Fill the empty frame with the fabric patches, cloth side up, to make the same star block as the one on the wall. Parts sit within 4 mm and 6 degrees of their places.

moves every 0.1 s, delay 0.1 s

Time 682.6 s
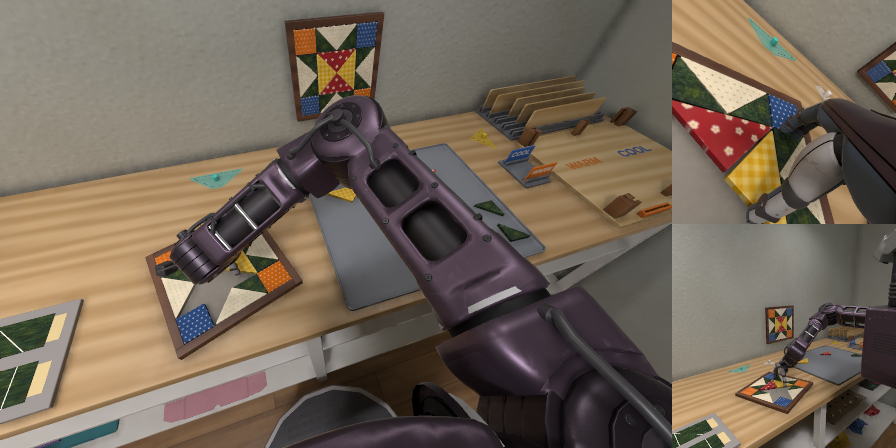C552 R446620327499600510491490599076t512495605i520583605m505584605r491534556l482533550e505546318 E483552

R500504497
R499505501
R499502505
R499500504e504505502
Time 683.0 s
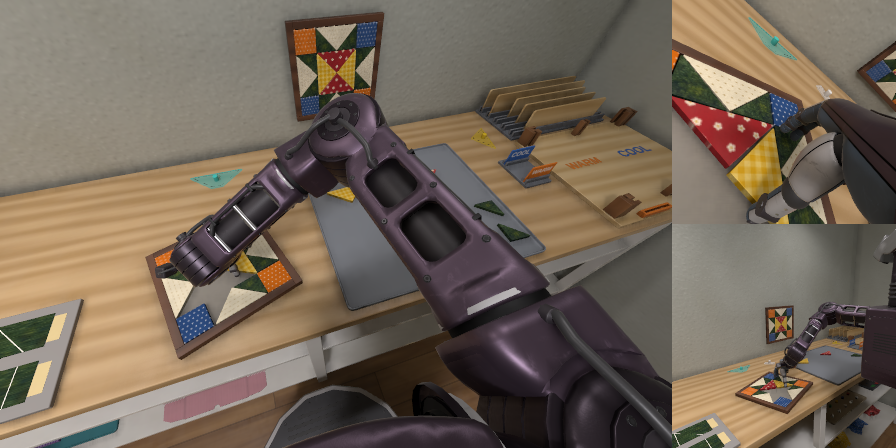C552 R446621326499600510490490599076t512495605i520583605m505584605r491534556l482533550e504545318 E483552

Re502503501
hold
hold
hold
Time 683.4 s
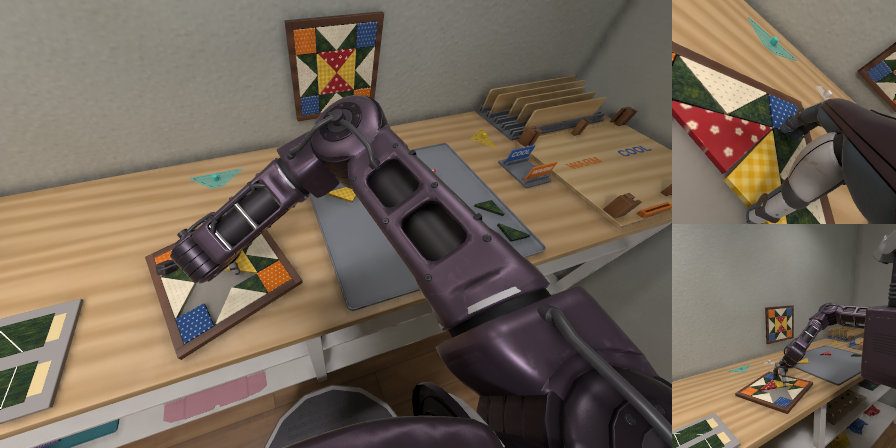C552 R446620327499600510491490599076t512495605i520583605m505584605r491534556l482533550e505546318 E483552

R500494500495500499500i500495500m500495500e504490501
R501487501490500499500e504479500
R506479501492499500500m500495500e508465499
R514475501i500496500m500495500e513467500
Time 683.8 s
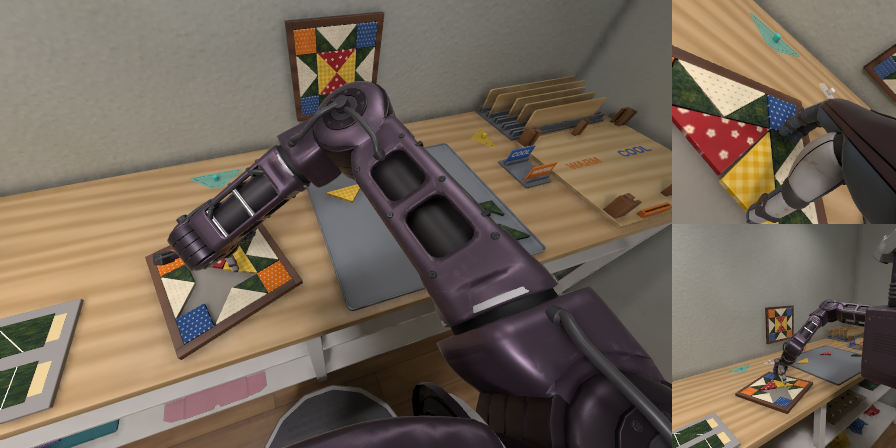C552 R446617327500600502490498600071t512495605i520579605m505580605r491534556l482533550e506542318 E483552

R527476502499498500500t500504500i500499500m500499500r500500499l500500499e526472504
R539481503500497499500i500497500m500497500r501500500l501500500e538477507
R549488504500496499500t500504500r501500500e548482508
R555492505500496500500t500504500r500500501e554486506
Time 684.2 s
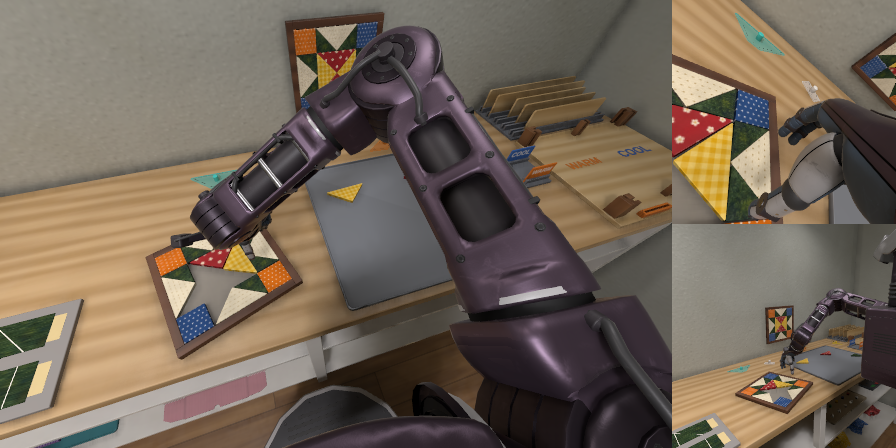C552 R458609329500600501487499599065t513499605i520576605m505576605r492534555l482533550e516530319 E483552

R558496505500496500500t500504500e559491504
R558499505500496500500t500502500i500499500m500498500r499500499l500500499e563498501
R558500505500495499500t500502500i499500500m501500500r500500499l499500500e566502497
R557500505500495499500t500502500i500499500m500499500l500500499
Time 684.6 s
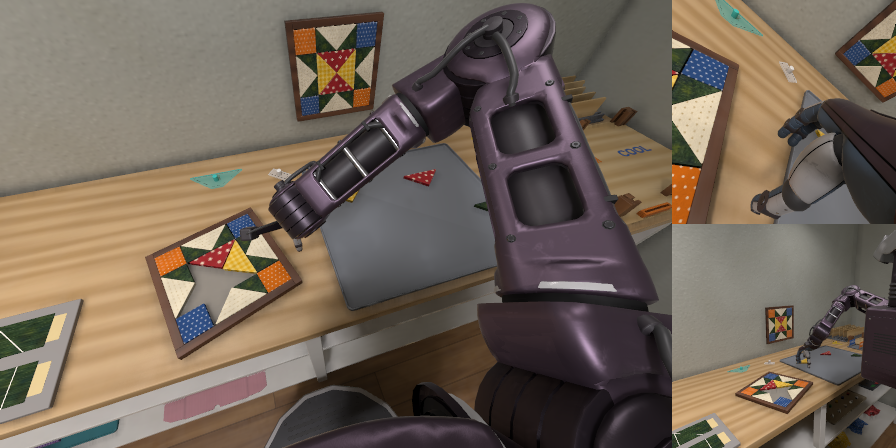C552 R482607331499600501481499598060t513502605i520575605m505574605r492534555l483533550e539526321 E483552

R556500505500495499500t500501500i500501500m500501500l500500501e573513485
R556500504499496500500m500501500r500500501e579525476
R557500505499496500500e579531466
R558500505500496500500e577533455
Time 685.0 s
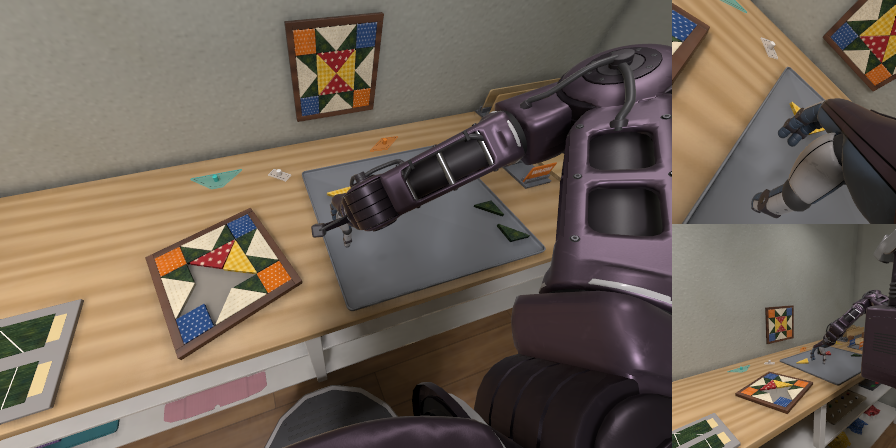C552 R505608334499600500474500597059t513504605i520575605m505575605r492534555l482533550e569532315 E483552

R559500505501496499500e569533447
R558500505500496499500e557529443
R559500506500496499500
R558500506500495499500
